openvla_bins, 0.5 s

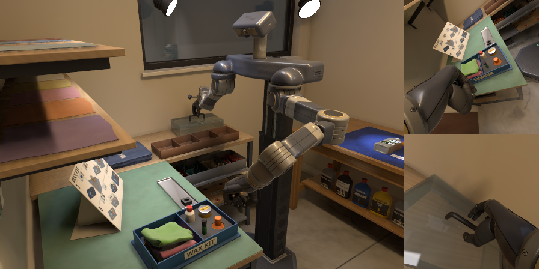R -42 -154 2207, 3 93 35, -42 -31 86, 40, tips 15 20 124, 24 75 126, 6 75 125, -10 40 66, -21 39 60. L 114 222 844, 2 93 36, 73 23 -64, 0, tips 21 -44 80, 18 -47 124, 6 -44 75, -10 -40 66, -22 -39 59. Base. Camera 1576, -3 -94 -35

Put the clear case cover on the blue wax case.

128 128 128 128 128 128 79 128 132 128 128 123 128 128 124 128 128 128 128 128 128 128 128 128 128 128 128 128 0 128 128 128 128 128 128 128 128 128 128 128 128 128 128 128 128 128 128
